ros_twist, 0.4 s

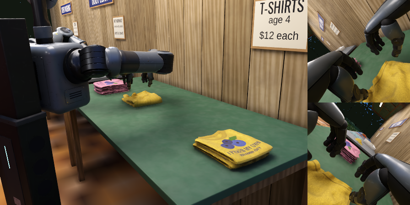R 709 3 100, 13 31 -94, 39 86 33, 36, tips 17 21 124, 26 73 125, 6 73 124, -15 74 121. L 607 59 105, 30 18 -94, -78 -52 -35, 36, tips 17 -21 124, 26 -73 125, 6 -73 125, -15 -73 121. Base. Camera -562 -904 441, 79 54 -29, 55 -83 -4

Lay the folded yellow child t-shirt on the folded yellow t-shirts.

right_twist: {linear: {x: -0.060, y: -0.114, z: -0.001}, angular: {x: -0.21, y: 0.09, z: 0.20}}
right_gripper: {position: 0.036}
right_thumb: {thumb_x: 0.000, thumb_y: 0.000, thumb_z: 0.000}
right_index: {index_x: 0.000, index_y: 0.000, index_z: 0.000}
right_middle: {middle_x: 0.000, middle_y: 0.000, middle_z: 0.000}
right_ring: {ring_x: 0.000, ring_y: 0.000, ring_z: 0.000}
left_twist: {linear: {x: -0.074, y: -0.108, z: -0.003}, angular: {x: -0.14, y: 0.21, z: 0.22}}
left_gripper: {position: 0.036}
left_thumb: {thumb_x: 0.000, thumb_y: 0.000, thumb_z: 0.000}
left_index: {index_x: 0.000, index_y: 0.000, index_z: 0.000}
left_middle: {middle_x: 0.000, middle_y: 0.000, middle_z: 0.000}
left_ring: {ring_x: 0.000, ring_y: 0.000, ring_z: 0.000}
cmd_vel: {linear: {x: 0.000, y: 0.000}, angular: {z: 0.000}}
